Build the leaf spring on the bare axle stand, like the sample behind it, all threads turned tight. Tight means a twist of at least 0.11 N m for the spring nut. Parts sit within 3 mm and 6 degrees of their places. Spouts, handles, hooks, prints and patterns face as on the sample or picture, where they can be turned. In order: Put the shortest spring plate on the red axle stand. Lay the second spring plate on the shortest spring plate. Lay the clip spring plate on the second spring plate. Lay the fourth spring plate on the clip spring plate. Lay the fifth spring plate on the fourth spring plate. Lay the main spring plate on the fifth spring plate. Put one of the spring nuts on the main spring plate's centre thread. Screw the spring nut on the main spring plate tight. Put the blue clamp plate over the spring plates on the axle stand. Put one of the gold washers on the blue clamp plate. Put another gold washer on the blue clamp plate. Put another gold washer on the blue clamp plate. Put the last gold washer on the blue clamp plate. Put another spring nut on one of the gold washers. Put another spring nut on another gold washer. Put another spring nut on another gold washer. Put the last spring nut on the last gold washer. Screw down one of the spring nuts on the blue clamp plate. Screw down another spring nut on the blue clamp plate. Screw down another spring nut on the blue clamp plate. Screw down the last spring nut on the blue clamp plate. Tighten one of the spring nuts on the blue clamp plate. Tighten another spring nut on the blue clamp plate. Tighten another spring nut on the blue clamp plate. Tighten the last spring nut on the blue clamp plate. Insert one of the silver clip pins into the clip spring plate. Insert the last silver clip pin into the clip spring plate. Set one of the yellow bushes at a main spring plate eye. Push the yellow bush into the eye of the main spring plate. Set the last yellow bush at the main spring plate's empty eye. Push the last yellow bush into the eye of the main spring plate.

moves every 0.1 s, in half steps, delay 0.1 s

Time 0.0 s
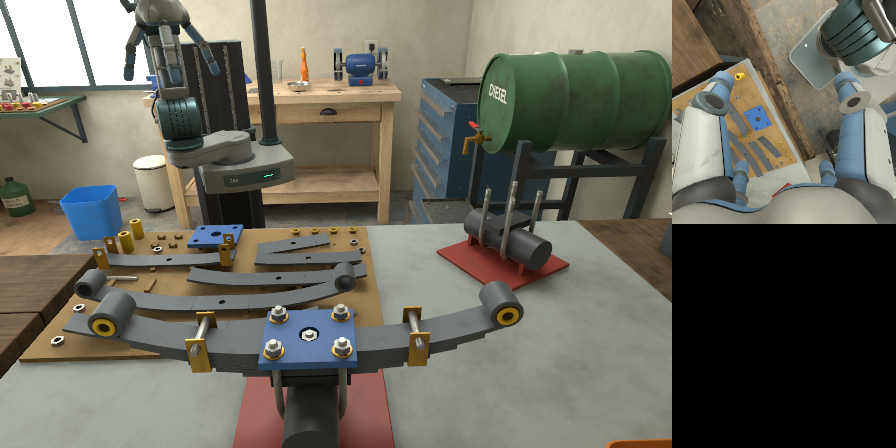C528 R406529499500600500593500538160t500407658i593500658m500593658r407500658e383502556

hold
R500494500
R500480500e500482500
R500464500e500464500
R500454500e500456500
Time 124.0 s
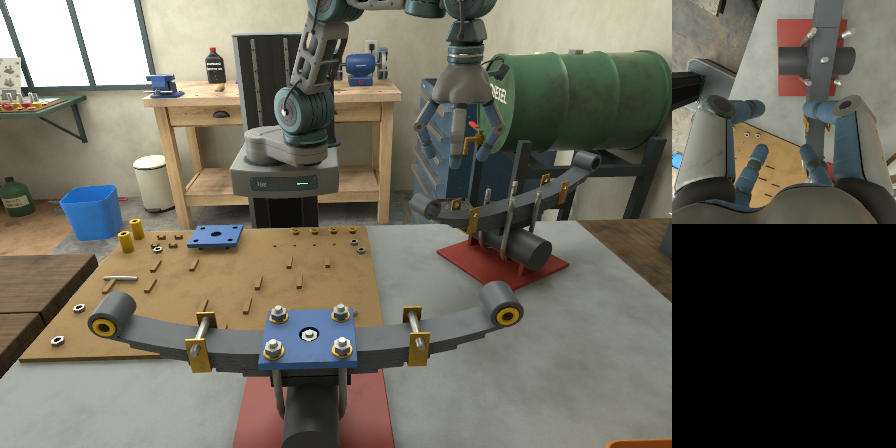C528 R554561443502600501473501404074t500453658i546500657m500546657r454500657e501494489

R448492519
R469496511
R488500503
hold
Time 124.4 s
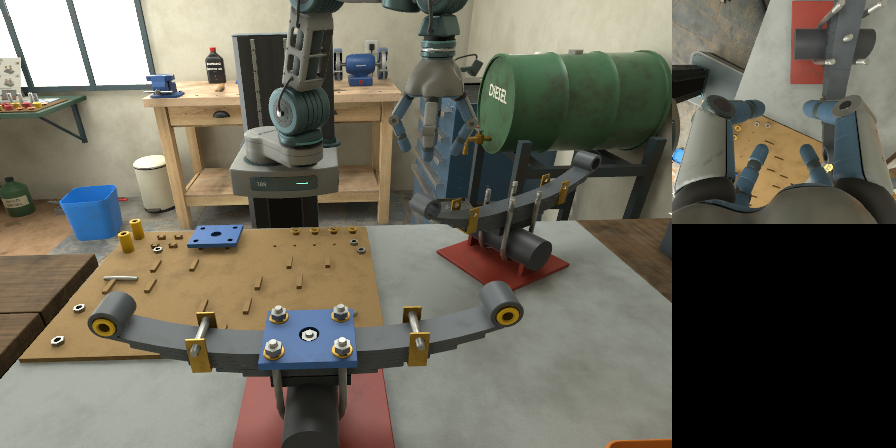C528 R545559446501600500473500404074t500453658i546500657m500546657r454500657e491490494

R500500500
hold
hold
hold
R500496500
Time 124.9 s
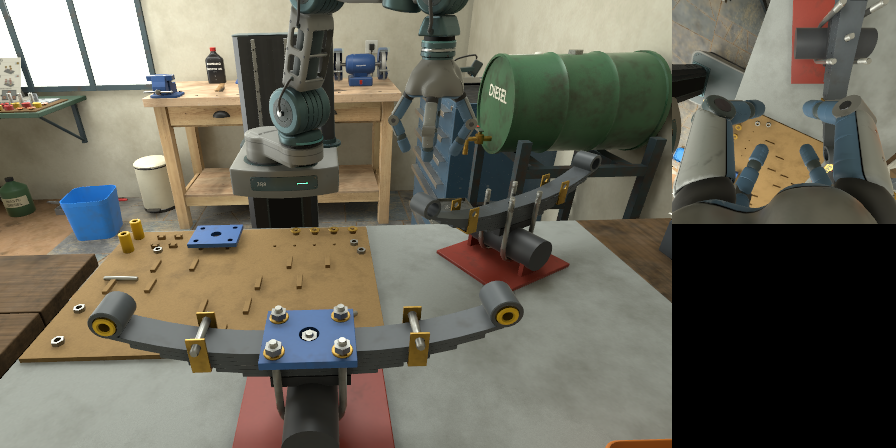C528 R545559446500600500473500404074t500453658i546500657m500546657r454500657e491490494

R500490500
hold
hold
hold
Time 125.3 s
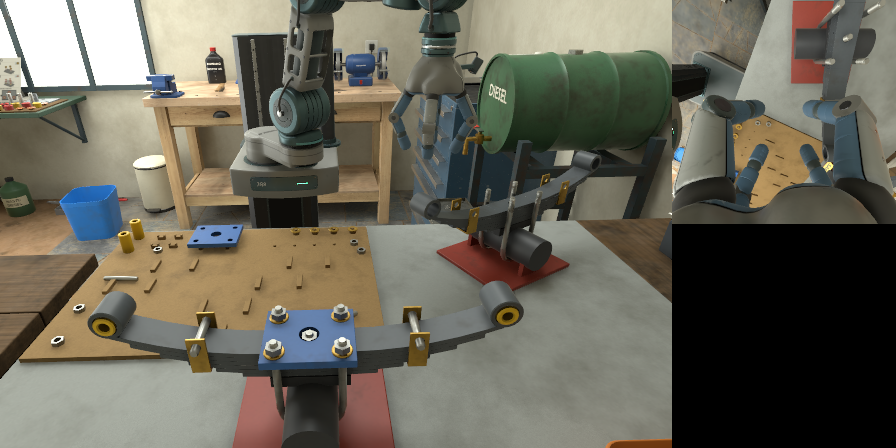C528 R545558446500600500473500404074t500453658i546500657m500546657r454500657e491490494

Ri501500500m500501500r498500501
Rt500491503i515500503m500509503r485500503
Rt500475504i542500501m500526504r462500502
Rt500465502i560500491m500539502r434500487
Rt500467498i562500480m500539497r439500481
Rt500475496r456500479
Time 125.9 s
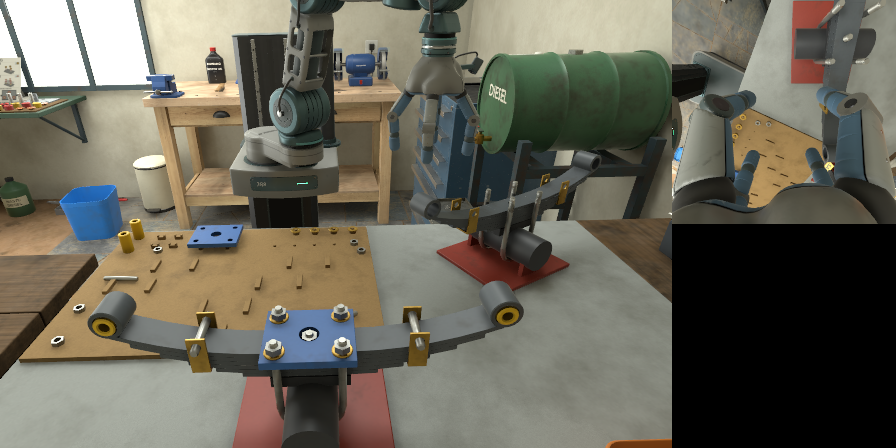C528 R545558446500600500473500404116t500431662i580500660m500567662r422500660e491490494

Ri523500485r478500486
Ri510500492
Rm500502500
R497500499t500508500m500491500r498500498e497512502
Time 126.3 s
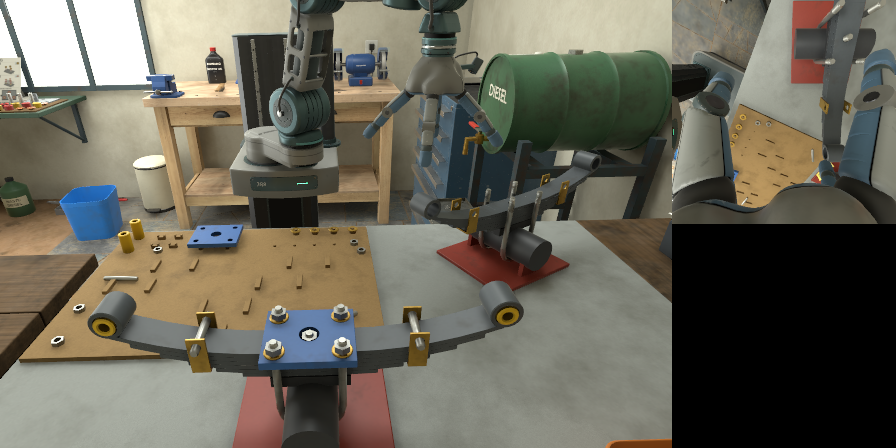C528 R545558446500600500473500404160t500407658i622500640m500593657r377500639e491490494

R489502498500498500500t500512500m500487500r499500499
R477506494
R458512487t500510499m500489499
R438518481500498500500t500511500m500489500
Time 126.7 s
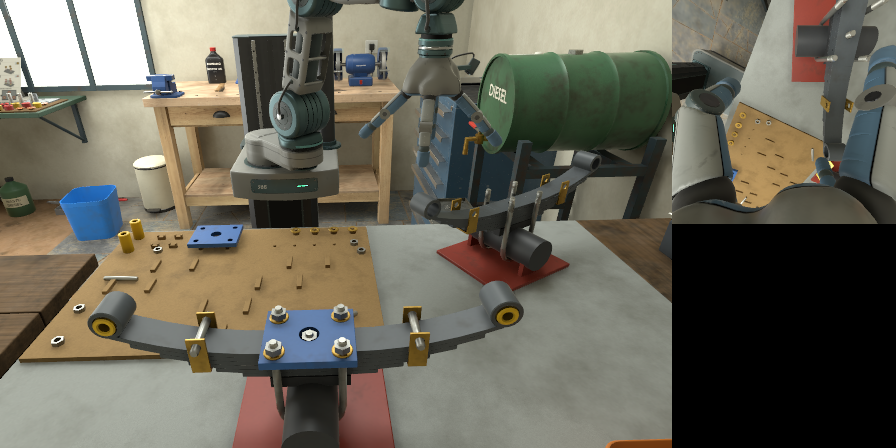C528 R542559446500600500474500404146t500417658i624500638m500582658r376500638e489491494

R418522477500496500500t500511500m500488500
R404526474500496500500t500512500m500488500
R399528472500496500500t500511500m500488500
R401528471500496500500t500511500m500488500
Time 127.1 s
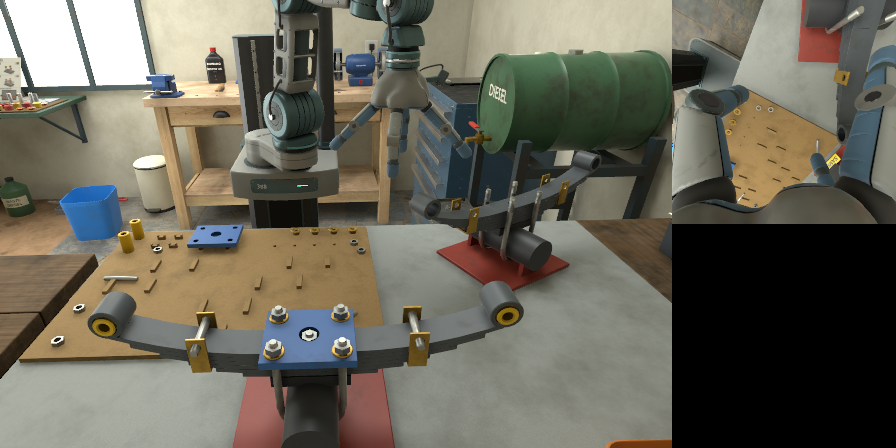C528 R526564441500600500476500403120t500430658i624500638m500569657r376500638e479490495

R401528471t500511500m500488500
R398528471498496501500t500511500m500488500
R398528471t500512500m500488500
R401528471501496502500t500512500m500488500
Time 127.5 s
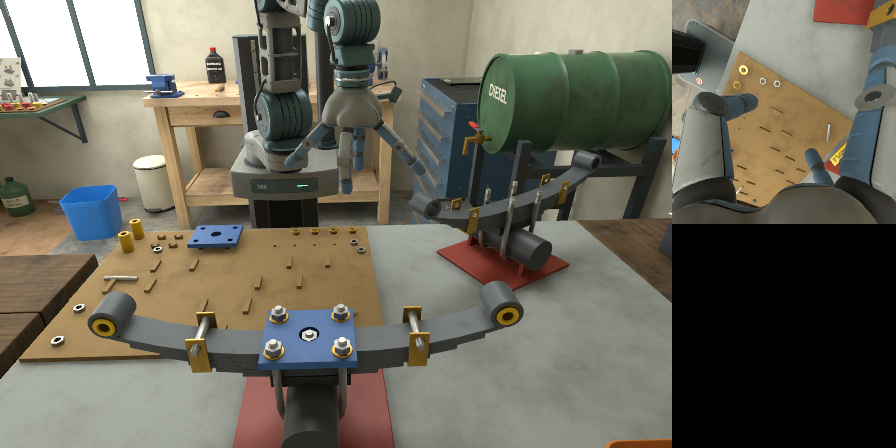C528 R504570435501600500479500402093t500444658i624500638m500556658r376500638e469489496

R400530470501496502500t500512500m500488500
R401530468t500513500m500488500
R400528467498496501500t500513500m500488500
R402528463t500513500m500488500
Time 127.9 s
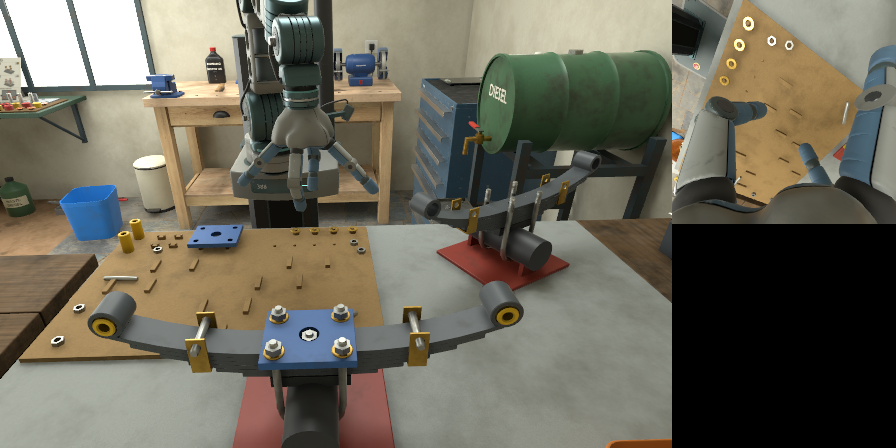C528 R482576429500600500481500402064t500459658i624500638m500542658r376500638e461489494

R403528460500496500500t500513500m500488500
R404528457500496500500t500511500m500488500
R405528456t500506500m500494500
R406526454498498501500t500504500m500494500
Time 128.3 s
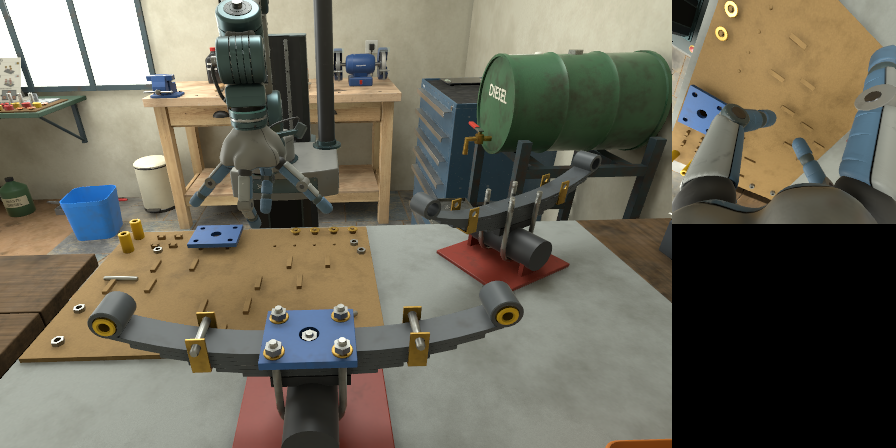C528 R461582420501600500485500401035t500474658i624500638m500529658r376500638e453490486

R406526451498496501500t500504498m500495498r501500500
R408528450498496501500t500501500m500498500r501500500
R410528446498496501500m500498500r499500500
R412526445498496501500
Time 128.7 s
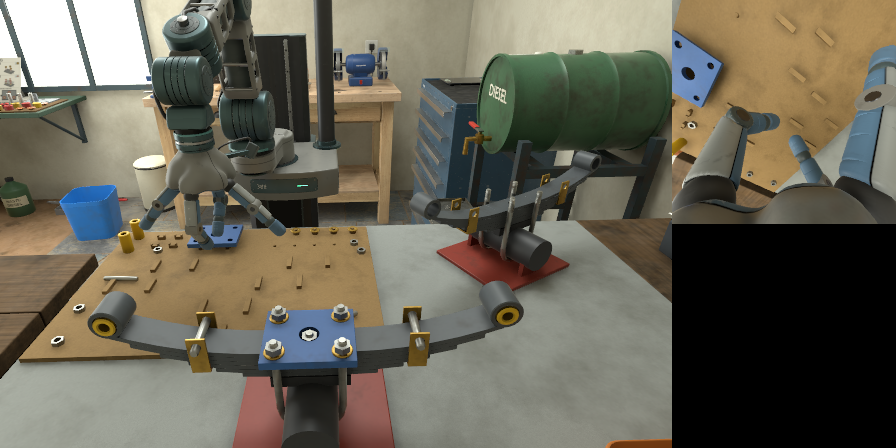C528 R441588410500600500488500401024t500479657i624500638m500523657r377500638e445493475

R412526445500496500500
R410526446498496501500
R409526444498496501500
R410526446
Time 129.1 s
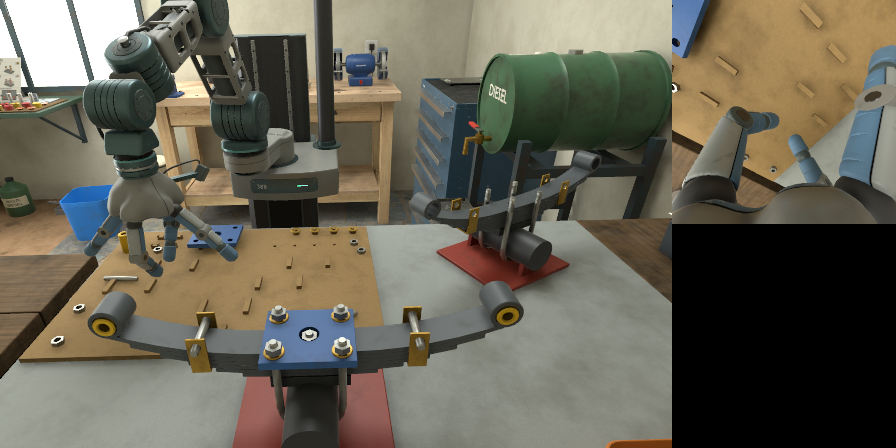C528 R422594398500600500491500400025t500478658i624500638m500522657r375500637e435500463

R412528445498496501500
R412526445498496501500
R412526445498496501500
R417524449
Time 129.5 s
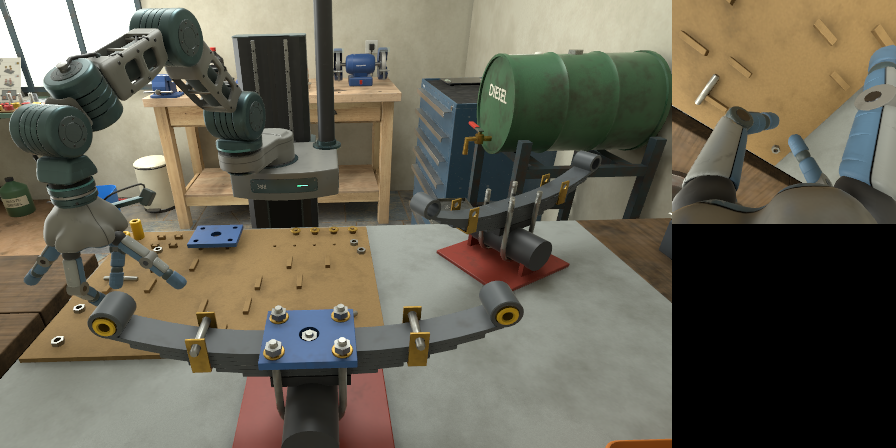C528 R402600387500600501494501400025t500478658i624500638m500522657r375500638e423512451

R430522455498498501500
R447516465498498501500
R467510478
R482504488
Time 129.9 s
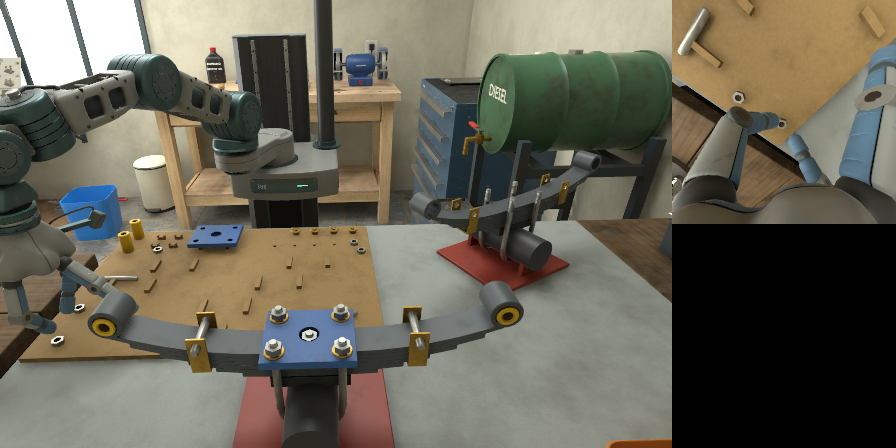C528 R387605378500600501496501400025t500478658i624500638m500522657r375500638e413529443

hold
hold
hold
hold
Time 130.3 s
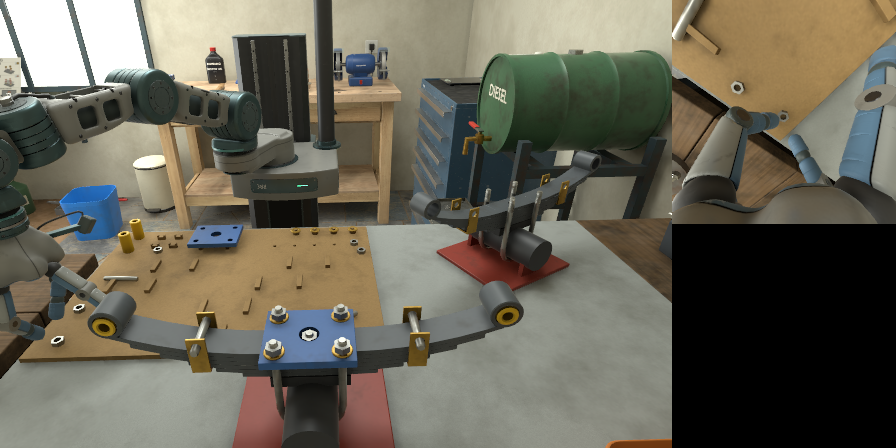C528 R385605376500600500496500400025t500478658i624500638m500522657r375500638e412533442

hold
R501522502
R500542504
R499548503
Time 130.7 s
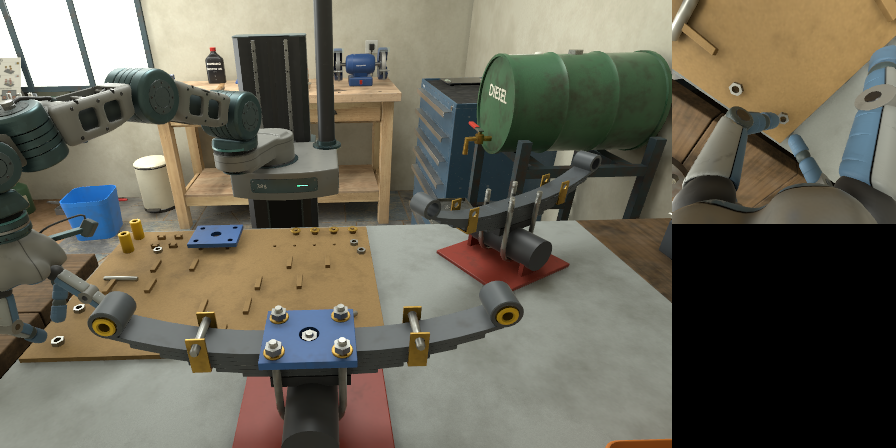C528 R385608376500600500496500400025t500478658i624500638m500522657r375500638e412533442

R500540500
R500524500
hold
Rt500499500
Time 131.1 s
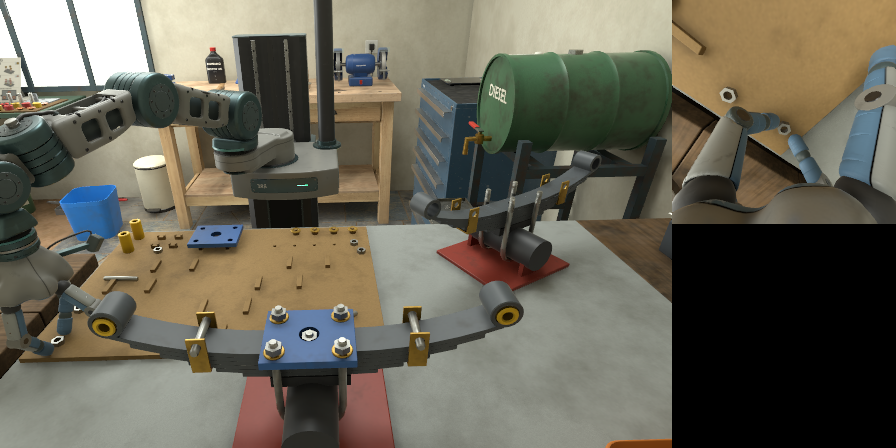C528 R385614377500600500496500400024t500479657i624500638m500522657r375500638e412534442

hold
Rt500505500m500495500
Rt500504500
Rt500505500
Rt500505500m500495500
hold
